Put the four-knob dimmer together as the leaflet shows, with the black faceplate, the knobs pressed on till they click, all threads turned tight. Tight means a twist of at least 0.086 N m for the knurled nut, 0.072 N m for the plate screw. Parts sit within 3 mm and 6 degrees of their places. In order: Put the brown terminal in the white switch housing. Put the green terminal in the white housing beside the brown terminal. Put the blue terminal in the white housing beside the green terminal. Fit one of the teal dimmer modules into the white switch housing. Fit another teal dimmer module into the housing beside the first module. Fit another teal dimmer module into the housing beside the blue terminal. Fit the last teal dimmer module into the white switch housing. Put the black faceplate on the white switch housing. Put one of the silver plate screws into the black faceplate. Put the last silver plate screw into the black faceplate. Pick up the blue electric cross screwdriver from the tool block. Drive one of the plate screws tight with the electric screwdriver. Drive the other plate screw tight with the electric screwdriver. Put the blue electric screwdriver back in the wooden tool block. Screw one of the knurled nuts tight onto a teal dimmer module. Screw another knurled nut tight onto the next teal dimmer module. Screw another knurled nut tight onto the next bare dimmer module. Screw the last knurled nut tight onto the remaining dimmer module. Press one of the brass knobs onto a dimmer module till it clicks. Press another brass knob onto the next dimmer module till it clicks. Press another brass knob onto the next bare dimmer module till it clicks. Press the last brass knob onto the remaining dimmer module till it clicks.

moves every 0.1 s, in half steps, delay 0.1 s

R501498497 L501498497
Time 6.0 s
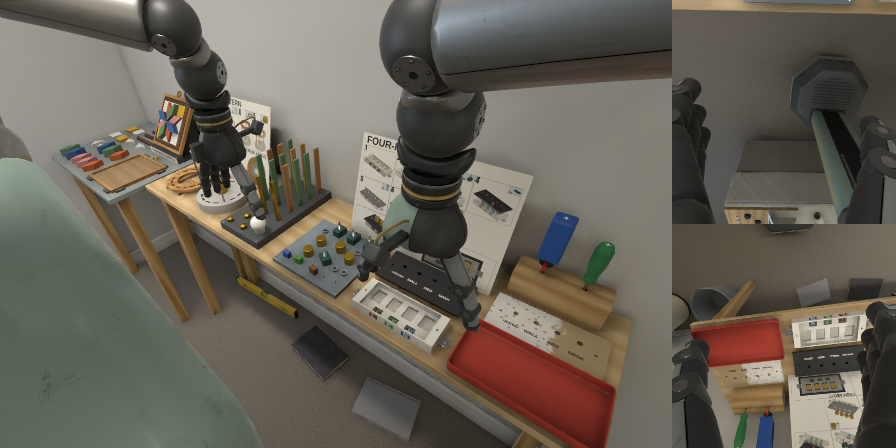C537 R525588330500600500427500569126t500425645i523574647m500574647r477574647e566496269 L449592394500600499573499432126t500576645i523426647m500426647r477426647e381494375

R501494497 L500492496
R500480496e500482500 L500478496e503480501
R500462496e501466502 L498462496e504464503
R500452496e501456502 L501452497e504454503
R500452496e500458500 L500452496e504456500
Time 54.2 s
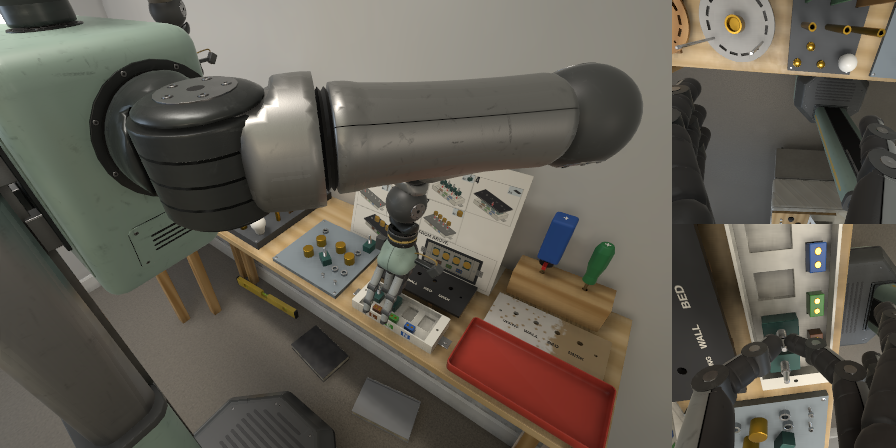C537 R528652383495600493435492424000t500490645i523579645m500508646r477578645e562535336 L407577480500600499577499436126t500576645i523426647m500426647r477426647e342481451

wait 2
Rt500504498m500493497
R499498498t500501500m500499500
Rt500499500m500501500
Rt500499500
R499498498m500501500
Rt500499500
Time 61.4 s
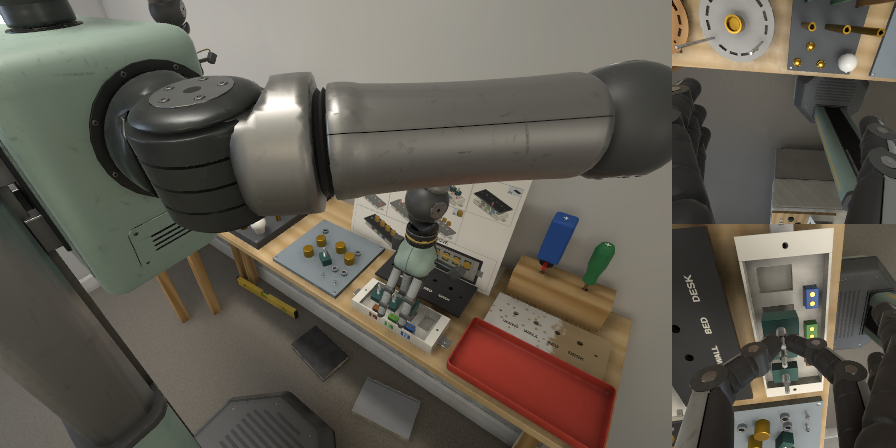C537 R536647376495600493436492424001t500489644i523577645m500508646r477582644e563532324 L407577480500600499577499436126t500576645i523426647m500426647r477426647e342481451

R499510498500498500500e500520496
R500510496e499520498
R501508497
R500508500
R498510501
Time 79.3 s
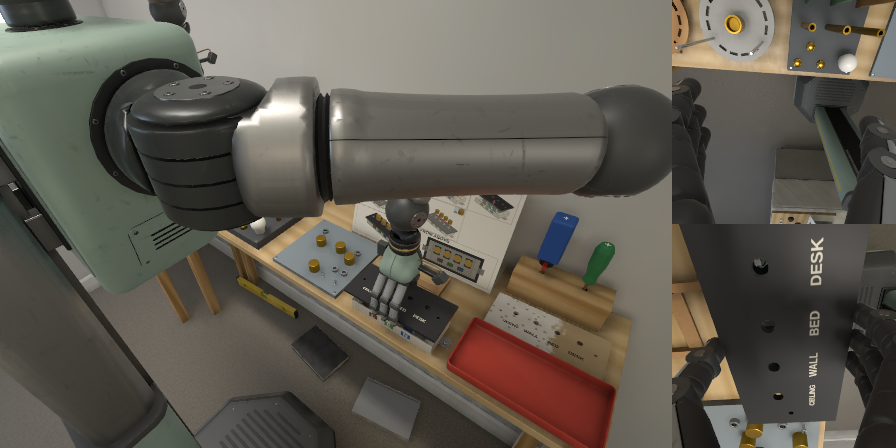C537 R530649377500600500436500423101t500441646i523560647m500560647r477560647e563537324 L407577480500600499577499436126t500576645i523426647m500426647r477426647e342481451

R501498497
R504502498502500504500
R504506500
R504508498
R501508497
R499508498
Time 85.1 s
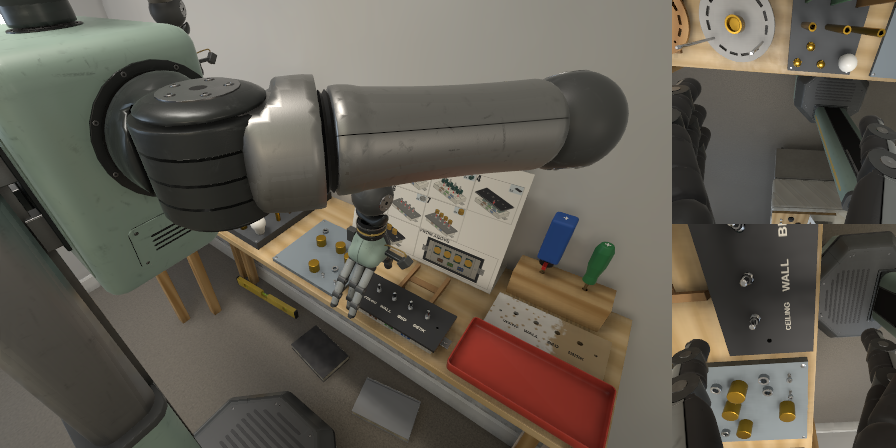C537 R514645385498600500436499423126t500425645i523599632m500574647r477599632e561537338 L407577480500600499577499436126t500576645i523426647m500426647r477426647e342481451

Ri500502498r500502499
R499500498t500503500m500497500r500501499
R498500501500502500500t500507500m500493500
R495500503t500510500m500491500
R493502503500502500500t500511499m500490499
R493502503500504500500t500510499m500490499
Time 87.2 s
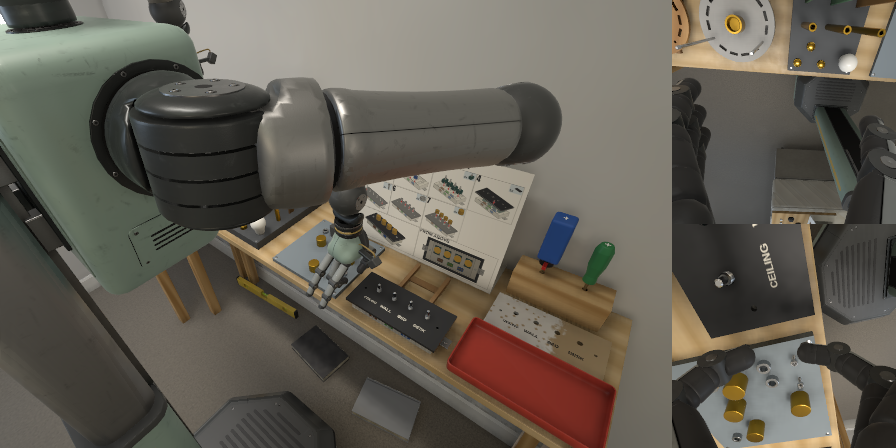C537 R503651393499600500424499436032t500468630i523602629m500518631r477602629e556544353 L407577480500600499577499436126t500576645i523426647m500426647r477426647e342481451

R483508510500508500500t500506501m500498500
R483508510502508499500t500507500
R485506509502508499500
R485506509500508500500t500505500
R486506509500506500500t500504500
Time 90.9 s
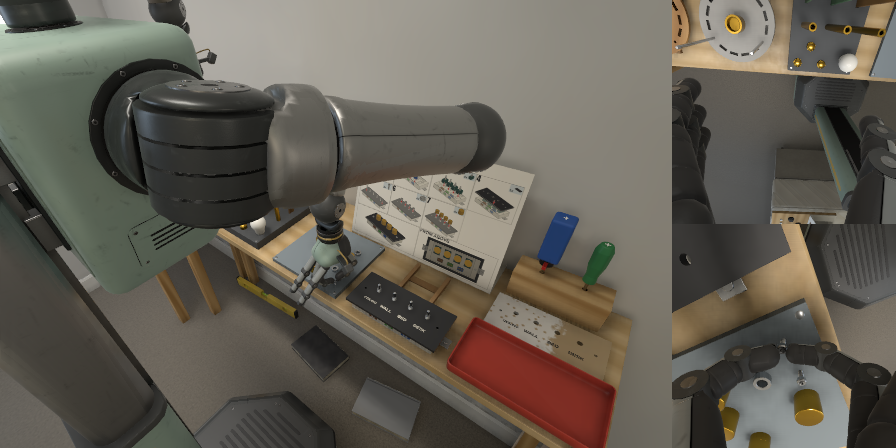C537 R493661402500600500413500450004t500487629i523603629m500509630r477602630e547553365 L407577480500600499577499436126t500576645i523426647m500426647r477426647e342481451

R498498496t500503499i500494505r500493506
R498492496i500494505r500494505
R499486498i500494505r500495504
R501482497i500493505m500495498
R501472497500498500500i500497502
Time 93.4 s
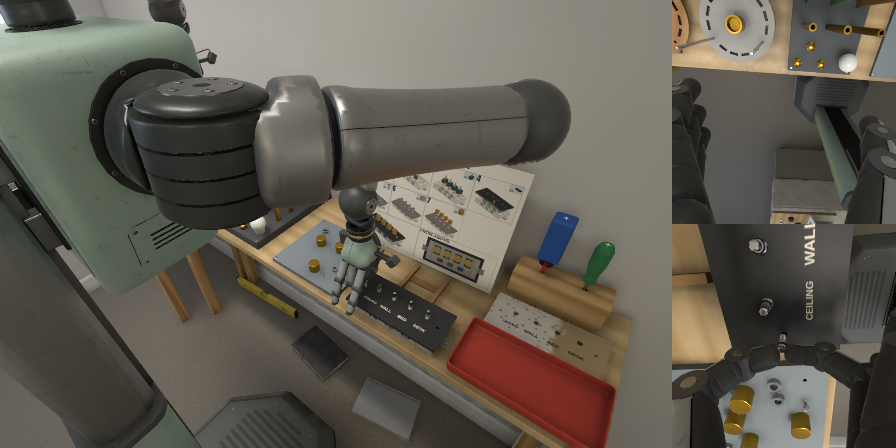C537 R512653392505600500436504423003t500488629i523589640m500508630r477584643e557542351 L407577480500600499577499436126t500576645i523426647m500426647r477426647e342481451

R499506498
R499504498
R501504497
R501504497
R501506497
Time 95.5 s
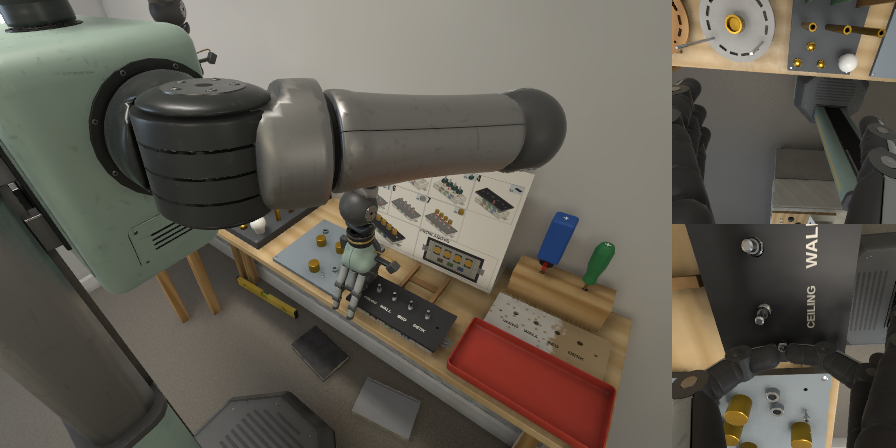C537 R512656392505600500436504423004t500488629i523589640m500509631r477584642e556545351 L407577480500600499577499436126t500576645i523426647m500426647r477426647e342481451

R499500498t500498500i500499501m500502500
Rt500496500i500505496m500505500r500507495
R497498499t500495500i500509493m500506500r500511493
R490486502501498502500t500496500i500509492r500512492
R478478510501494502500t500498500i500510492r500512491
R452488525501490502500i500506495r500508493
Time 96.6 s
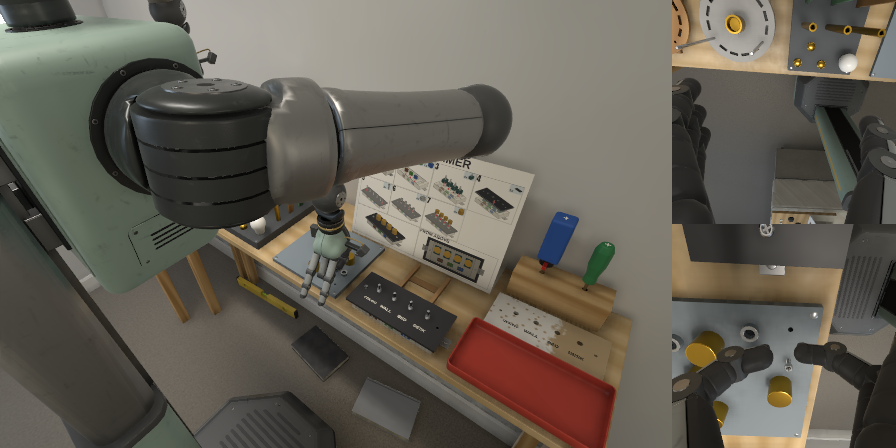C537 R492655404501600500447501415016t500482629i523597634m500516631r477602629e546548368 L407577480500600499577499436126t500576645i523426647m500426647r477426647e342481451

R475502512501494502500e483502521
Ri500504496e496498506
R501498497
Ri500503497
R501500497i500503498
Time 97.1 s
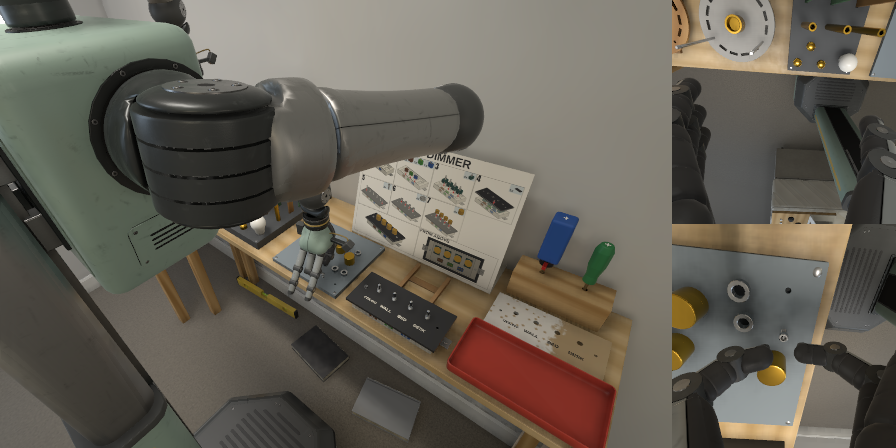C537 R485656408500600500450500413016t500482629i523600632m500516631r477602630e542549374 L407577480500600499577499436126t500576645i523426647m500426647r477426647e342481451

R501510497
R500520496i500503497
R500522496
R501520497
hold
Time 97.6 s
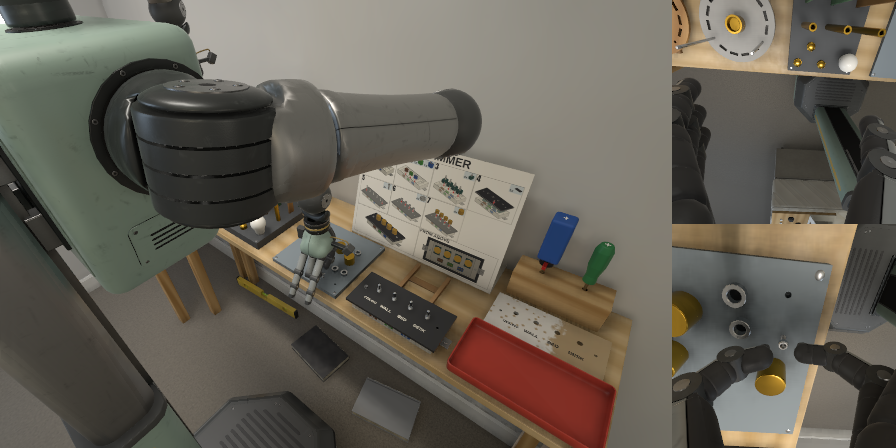C537 R485660407500600500450500413016t500482629i523602629m500516631r477602630e541551374 L407577480500600499577499436126t500576645i523426647m500426647r477426647e342481451

R499502498
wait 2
Rt500502500m500498500
Rt500505500m500494500
hold
Rt500504500m500494500
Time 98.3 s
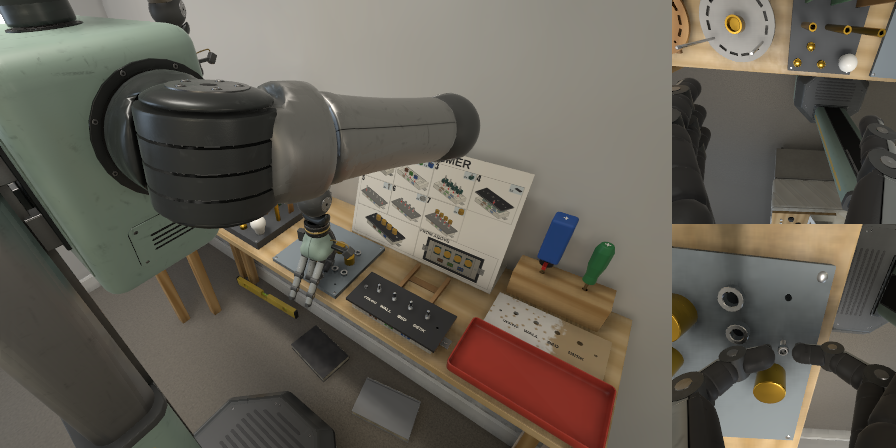C537 R485661408500600500450500413010t500485629i523603629m500513631r477602630e541552374 L407577480500600499577499436126t500576645i523426647m500426647r477426647e342481451

Rt500504500m500494499
Rm500494500
Rt500499499m500499499
R501500497t500501498i500497502m500496497r500499501
R501500497t500502497i500494505m500495496r500495504
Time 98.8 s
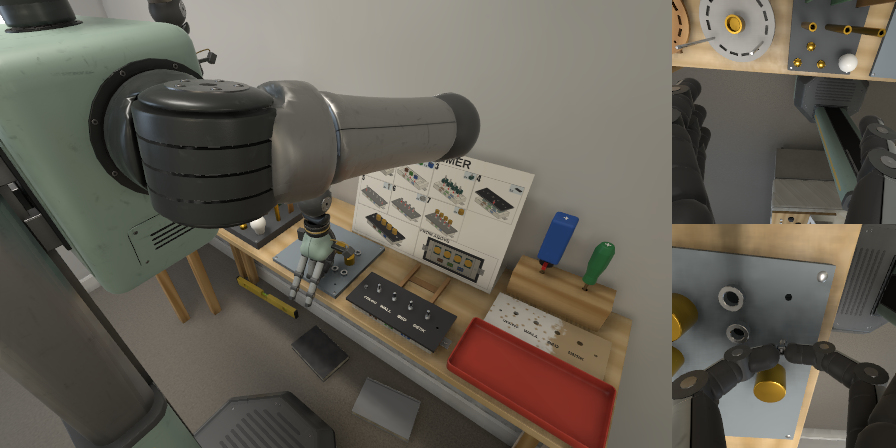C537 R485661408500600500450500413004t500487629i523603629m500508631r477602630e541552374 L407577480500600499577499436126t500576645i523426647m500426647r477426647e342481451

R501494497t500504498i500494505r500493506
R499488498i500494505
R499484498i500494505r500494505
R499478498i500493505
R501462497t500503499i500493504m500497499
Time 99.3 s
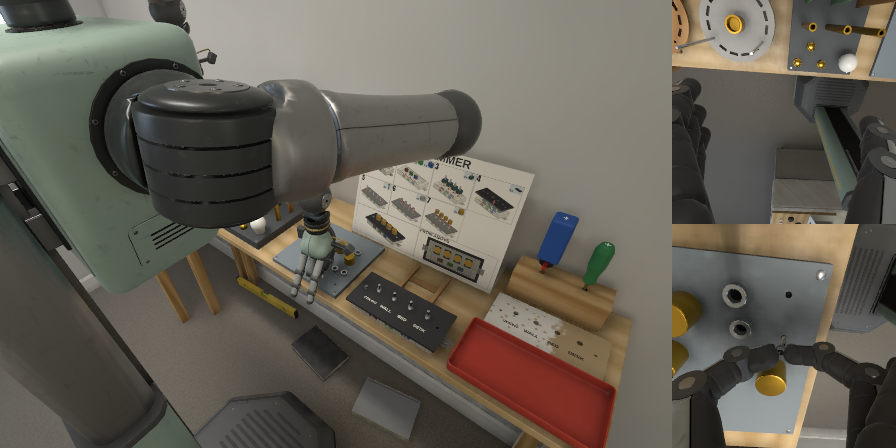C537 R485659408500600500450500413003t500487629i523594636m500507630r477595636e541551374 L407577480500600499577499436126t500576645i523426647m500426647r477426647e342481451

R504448494r500500499
R525446477500502500500i500498501
R549454459500506500500i500501500r500503498
R569470445500506500500t500502498i500502499
R578486439500506500500e550478417
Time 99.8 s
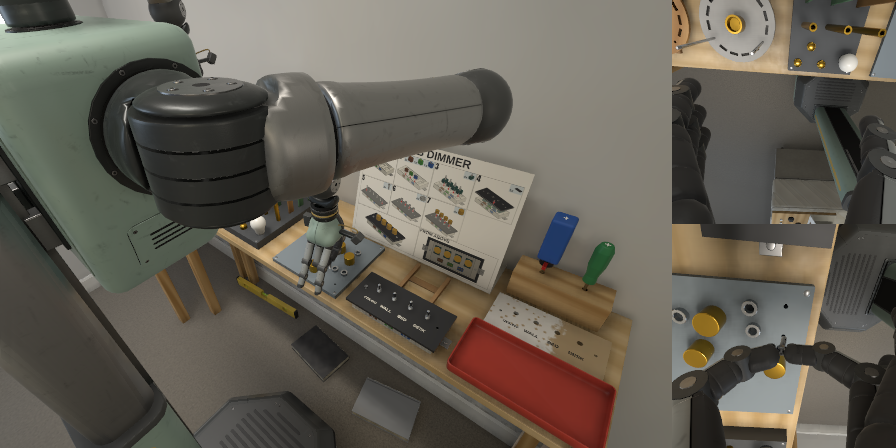C537 R492646402500600501448501415003t500487629i523589639m500508631r477591638e548543368 L407577480500600499577499436126t500576645i523426647m500426647r477426647e342481451

R583496437500506500500e547480407
R582498440500506500500e539484404
R580500440500506500500e535484400
R578500441500506500500
R579500439500508500500
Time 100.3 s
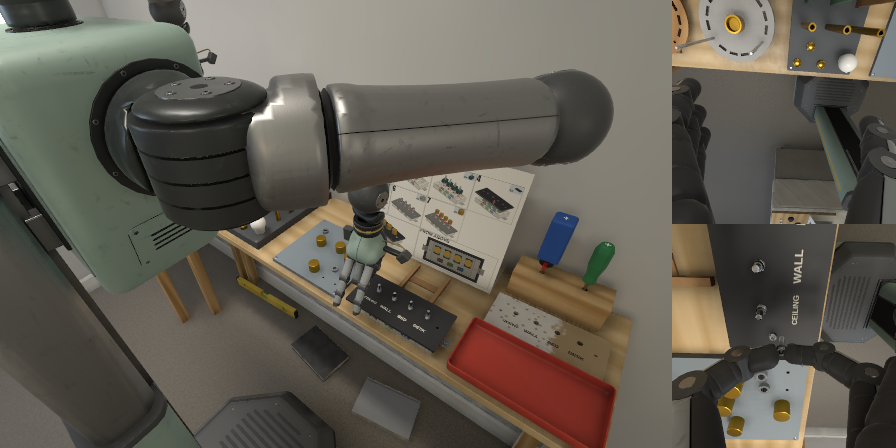C537 R516646386500600501443501418003t500487629i523590638m500508631r477594636e560538342 L407577480500600499577499436126t500576645i523426647m500426647r477426647e342481451

R580500436500508500500
R579500439500506500500
R578500441500506500500
R577504442500506500500
R571512445499506498500e492494431
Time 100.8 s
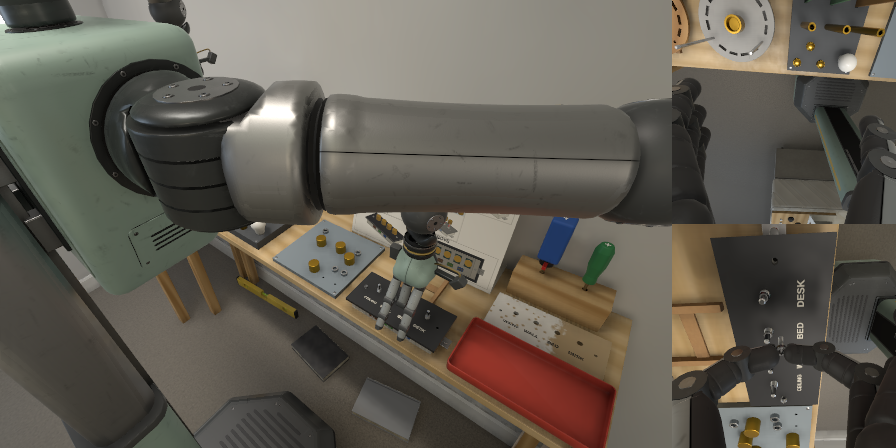C537 R538646369500600500438500422003t500487629i523590638m500508631r477595636e563536313 L407577480500600499577499436126t500576645i523426647m500426647r477426647e342481451

R550522461
R526526479500502500500
R511518490
R503506496
hold
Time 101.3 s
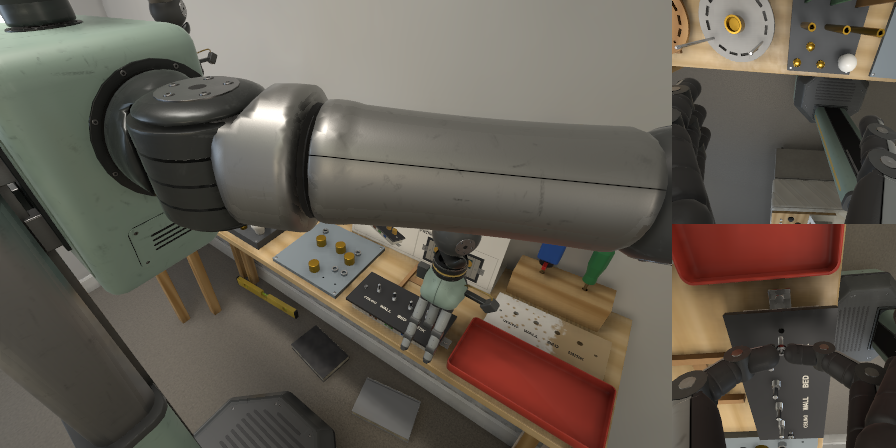C537 R548651362500600500436500423003t500487629i523590638m500508631r477595636e561536302 L407577480500600499577499436126t500576645i523426647m500426647r477426647e342481451

R497498499
hold
R501500497497500499500
R503504496494500501500
R503506496
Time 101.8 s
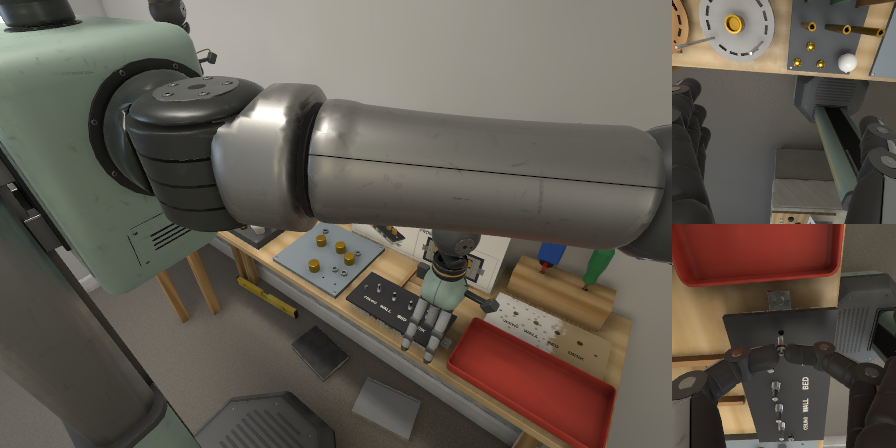C537 R548651362500600499436500423003t500487629i523590638m500508631r477595636e561536303 L407577480500600499577499436126t500576645i523426647m500426647r477426647e342481451

R499498498500500500500
hold
hold
hold
hold
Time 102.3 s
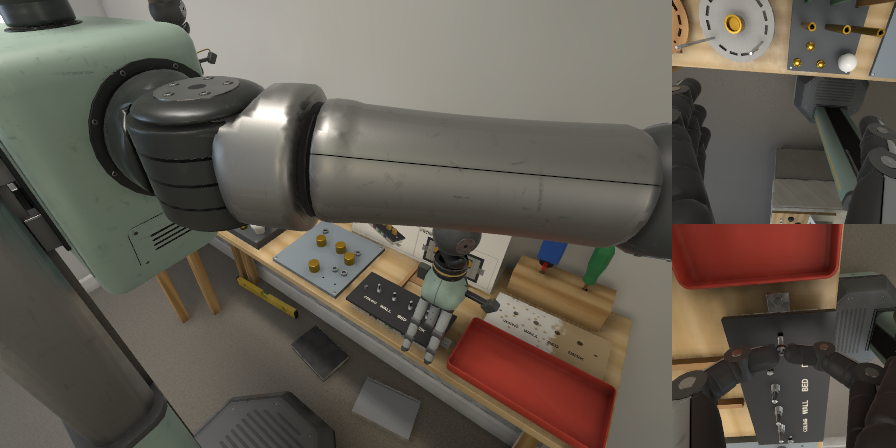C537 R548652361500600498436498423003t500487629i523590638m500508631r477595636e562536303 L407577480500600499577499436126t500576645i523426647m500426647r477426647e342481451

hold
R500492500
R499486498
hold
R499496498
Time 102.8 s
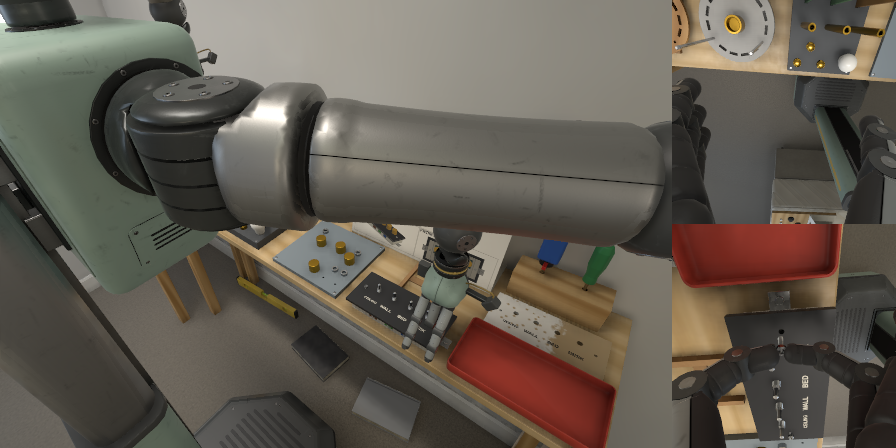C537 R548650362500600498436498423003t500487629i523590638m500508631r477595636e562536303 L407577480500600499577499436126t500576645i523426647m500426647r477426647e342481451

hold
hold
R499500498498500501500
R500504500495500504500
R498506501495500504500
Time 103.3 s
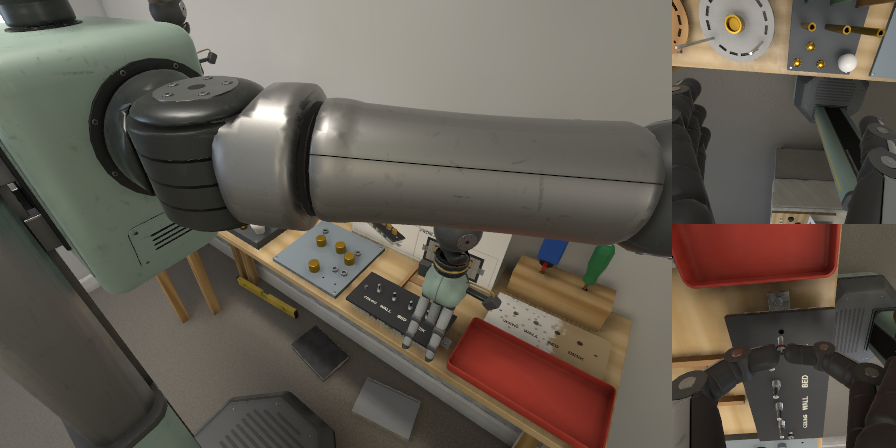C537 R549650362499600496436497423003t500487629i523590638m500508631r477595636e562536303 L407577480500600499577499436126t500576645i523426647m500426647r477426647e342481451

R498506501497500504500
R499506498
R499506498
R499506498
R499506498
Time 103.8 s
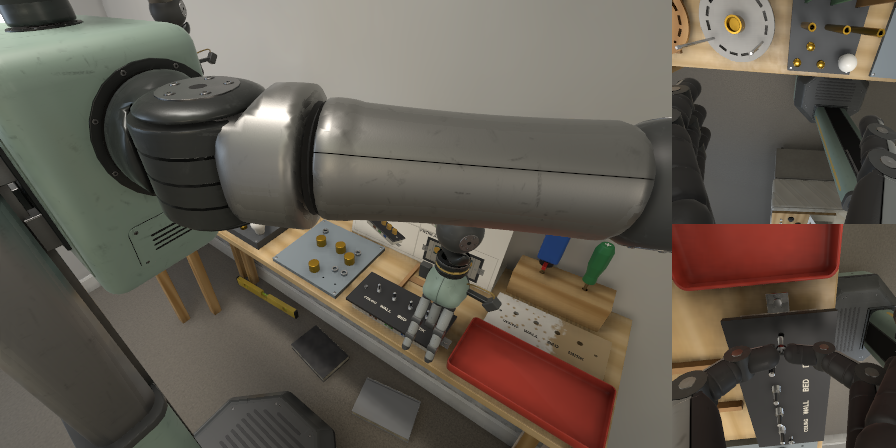C537 R549652362497600495436494423003t500487629i523590638m500508631r477595636e562537306 L407577480500600499577499436126t500576645i523426647m500426647r477426647e342481451

R499506498
R499506498
R499506498
R499506498
R497506499
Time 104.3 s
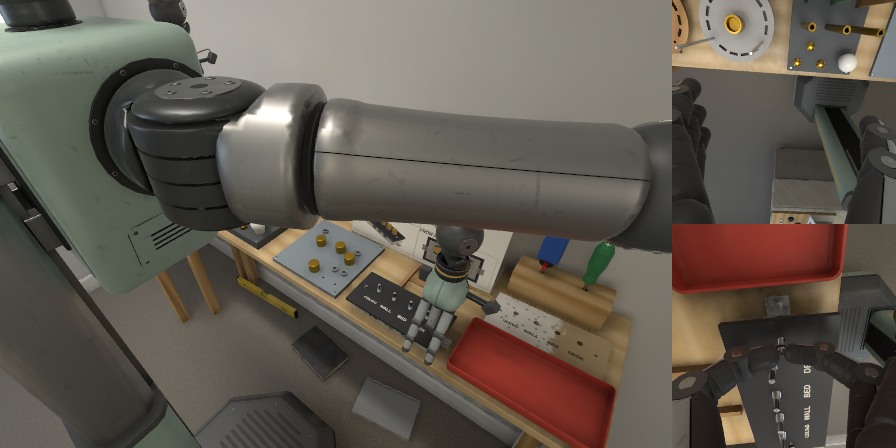C537 R549654362497600495436494423003t500487629i523590638m500508631r477595636e562537307 L407577480500600499577499436126t500576645i523426647m500426647r477426647e342481451

R497506499
R499504498
R499506498
R499506498
R499506498
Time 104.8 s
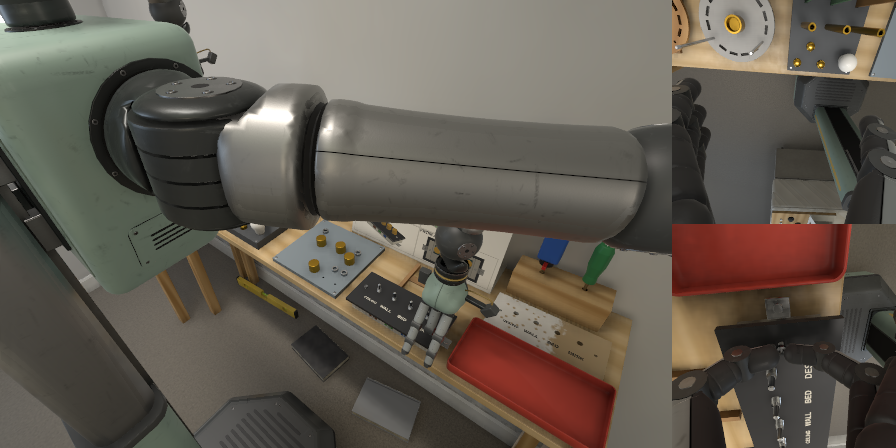C537 R548656362497600495436494423003t500487629i523590638m500508631r477595636e562538307 L407577480500600499577499436126t500576645i523426647m500426647r477426647e342481451

R499504498
R499498498
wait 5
Rt500502499i500501500
Rt500501499m500499499
R499496498t500499500i500499500m500501500r500501500
Ri500499500
Rm500501500
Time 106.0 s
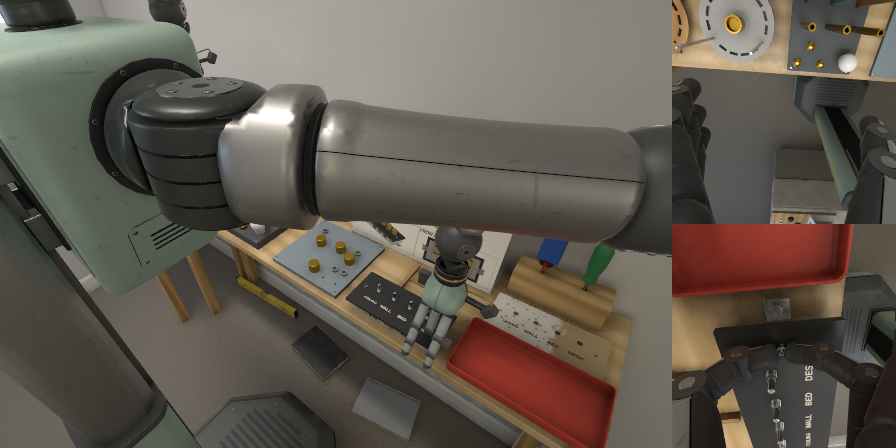C537 R549657362497600495436494423003t500487629i523591638m500508631r477595636e562539307 L407577480500600499577499436126t500576645i523426647m500426647r477426647e342481451

Rt500497500i500505497m500505500r500503498
Rt500494500i500508495m500508500r500506496
Rt500495500i500509494m500507500r500506495
R500496500t500498500i500507494r500504496
R497484499i500505496r500504497
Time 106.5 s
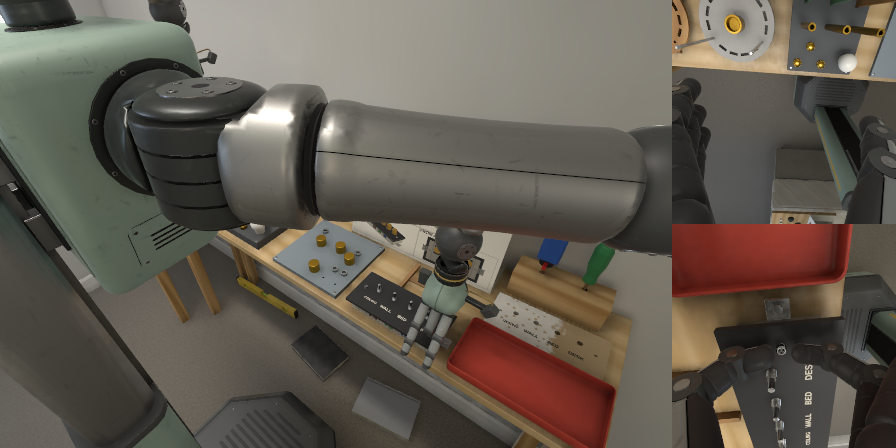C537 R549656362497600495436494423014t500483629i523597634m500514631r477599633e562539307 L407577480500600499577499436126t500576645i523426647m500426647r477426647e342481451

R497468499
R497454499i500504496
R499448498i500502498
R499466498i500502498
Ri500503497
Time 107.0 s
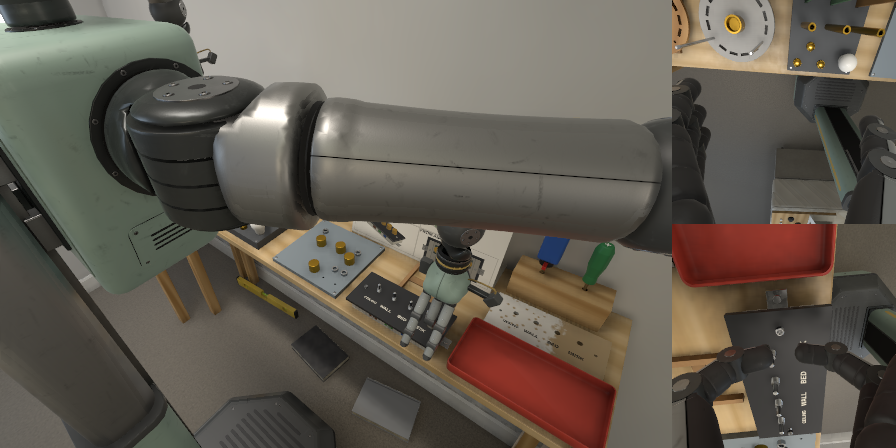C537 R548649362497600495436494423016t500482628i523601631m500516631r477602630e562535304 L407577480500600499577499436126t500576645i523426647m500426647r477426647e342481451

R500498500
hold
Rt500500501
Rt500493507i500499500m500506506r500496503
Rt500478516i500490507m500524515r500487509
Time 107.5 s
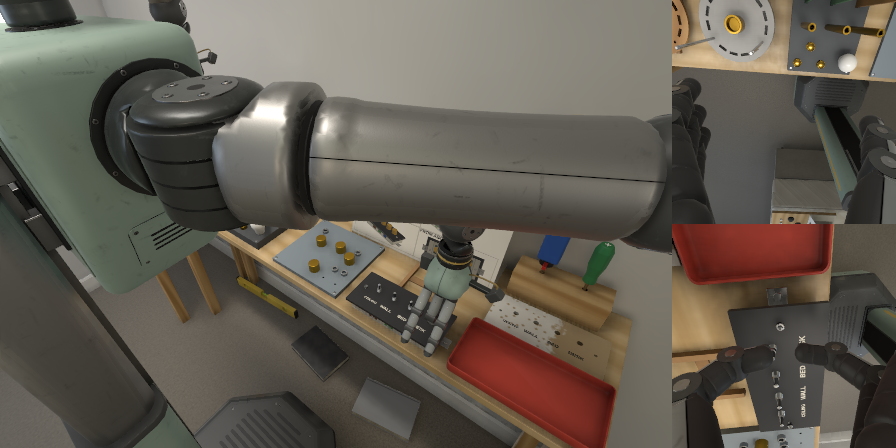C537 R549646362497600495436494423016t500482629i523600631m500516631r477602629e562535303 L407577480500600499577499436126t500576645i523426647m500426647r477426647e342481451

Rt500456518i500485510m500539517r500478514
Rt500451511i500482510m500546510r500477514
Rr500483509
Rt500477497
Rt500489497m500510498
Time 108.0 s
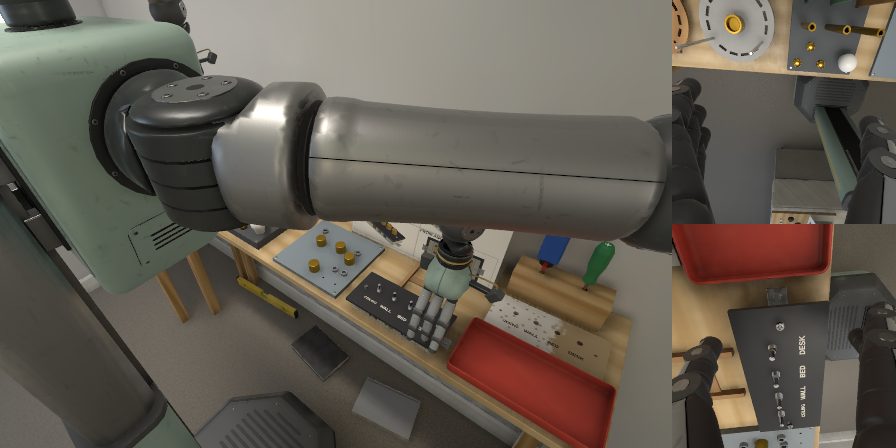C537 R549646362497600495436494423111t500435648i523577647m500564649r477578645e562535303 L407577480500600499577499436126t500576645i523426647m500426647r477426647e342481451

hold
R499494498t500499499i500499498m500501499r500497501
R499476498t500504500i500496498m500494500r500494501
R497452499500502500500t500508500i500492498m500491500r500491501
R496434497502512499500t500510500i500492498m500490500r500489500
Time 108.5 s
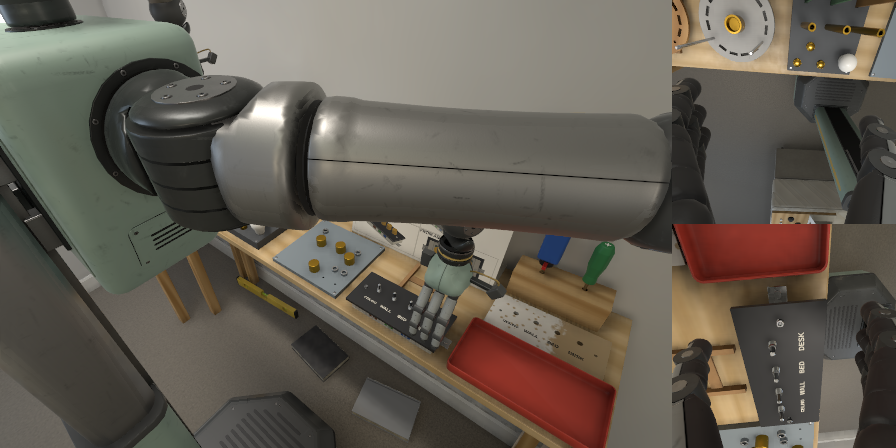C537 R549642362497600495436494424123t500428646i523569648m500568647r477571647e562534303 L407577480500600499577499436126t500576645i523426647m500426647r477426647e342481451

R496424497504524498500t500510499i500492498m500490499r500490499
R498420496504532498500t500508499i500491499m500490499r500490499
R499422498502536499500t500507499i500490499m500490499r500490499e494474474
R502424499503536501500t500506499i500490500m500490500r500490500e492474479
R505424502504534500500t500507499i500489500m500489500r500489500e491472480
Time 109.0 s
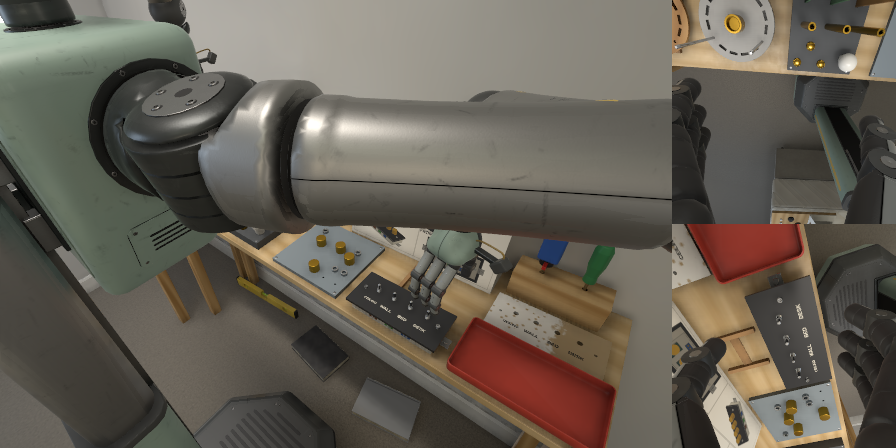C537 R549622362498600499418497443094t500441645i523555646m500552646r477554646e559528294 L407577479500600499577499436126t500576645i523426647m500426647r477426647e342481451

R517426508504536500500t500508499i500489500m500488500r500489500e492466488
R530434512504536498500t500508500i500488500m500488500r500488500e496466500
R546448518504536498500t500509500i500488500m500495500r500489500e499472507
R558464524504534500500t500509500i500495500m500495500r500495500e500474515
R564478528504534500500t500510500i500495500r500496500e503476525
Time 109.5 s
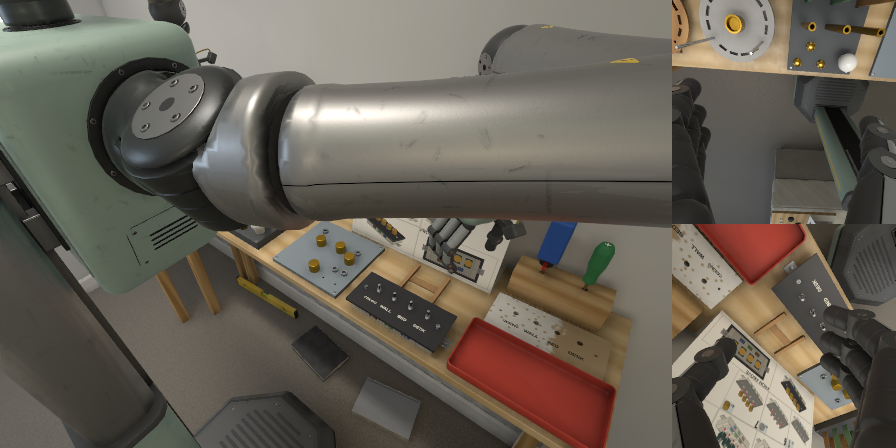C537 R557604366499600504403500474070t500451645i523539646m500538646r477538646e557520290 L407577480500600499577499436126t500576645i523426647m500426647r477426647e342481451

R569488530504536498500t500510500e506484528
R571494529504536498500t500501500m500498500r500497500e508490532
R571498529504536498500t500503500i500496500m500496500r500496500e508492532
R571498529505536497500t500502500i500499500m500499500r500499500e507492534
R568498528505534497500t500502500
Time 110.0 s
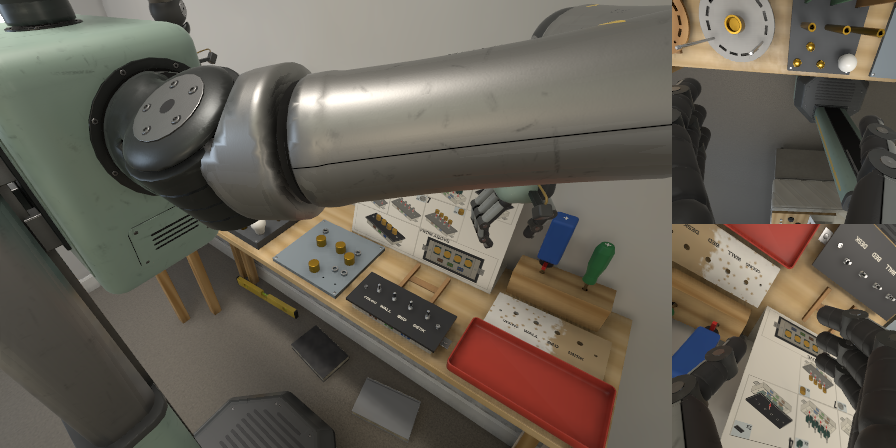C537 R577602374502600507400501508059t500458645i523535646m500535646r477534646e559516298 L407577480500600499577499436126t500576645i523426647m500426647r477426647e342481451

R568498528503534496500t500505500i500499500m500499500r500499500
R569498530503536496500t500503500i500501500m500501500r500501500
R569498530505536497500i500499500m500499500r500499500
R571498529505536497500i500501500m500501500r500501500
R570498527505534497500
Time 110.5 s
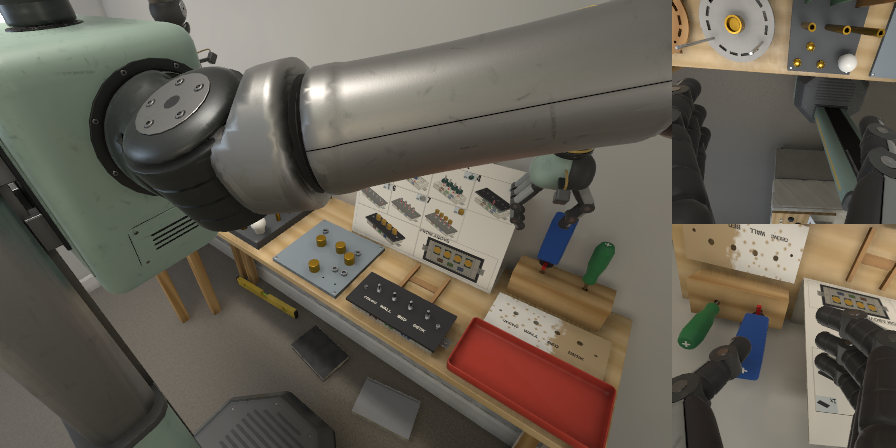C537 R597603383506599510409501541055t500462645i523534646m500534646r477534646e561515309 L407577480500600499577499436126t500576645i523426647m500426647r477426647e342481451

R568498528505534497500
R558500524503530496500
R542502518503522496500
R522502510
hold
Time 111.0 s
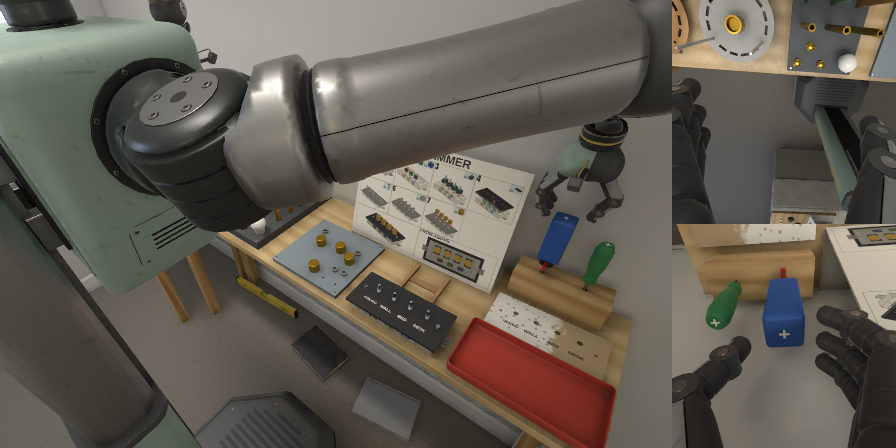C537 R612603389510599511423501564055t500462645i523535646m500535646r477535646e562516322 L407577480500600499577499436126t500576645i523426647m500426647r477426647e342481451

R498498496500502500500
hold
R497498499
hold
hold
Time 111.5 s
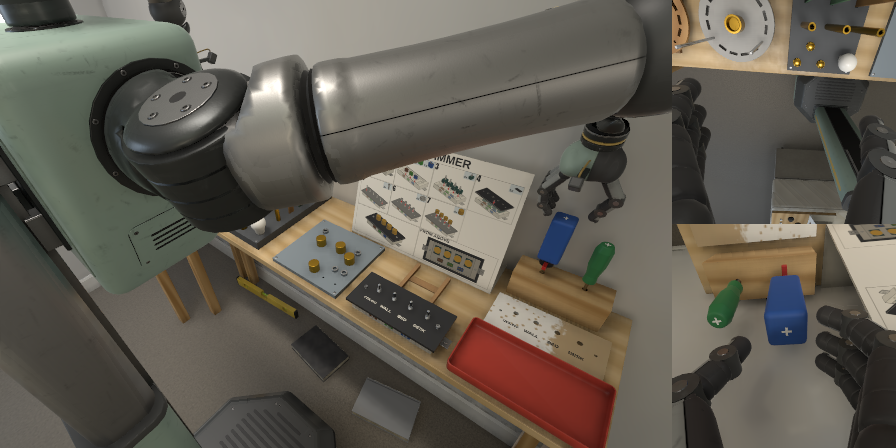C537 R613603390510599511423501564055t500462645i523535646m500535646r477535646e562516323 L407577480500600499577499436126t500576645i523426647m500426647r477426647e342481451

R497524504
R498552505e502518519
R499574503
R500582500
R499576498
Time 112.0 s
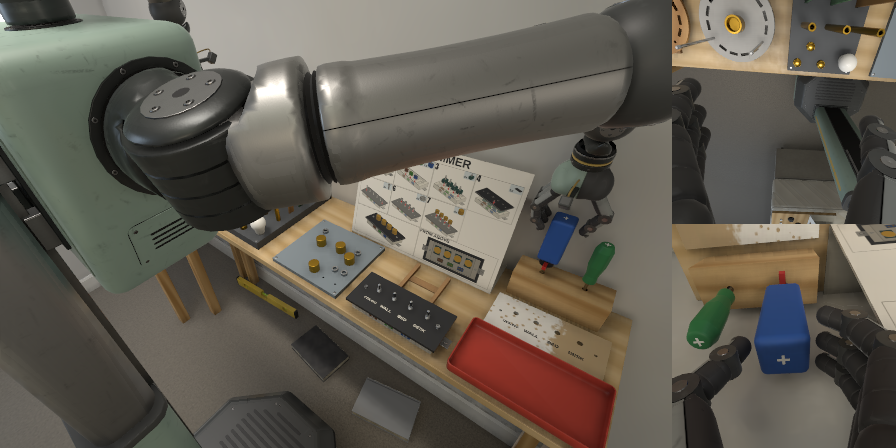C537 R612616391510599510423501564055t500462645i523535646m500535646r477535646e562520325 L407577480500600499577499436126t500576645i523426647m500426647r477426647e342481451

R497554499
R497530499
hold
hold
hold
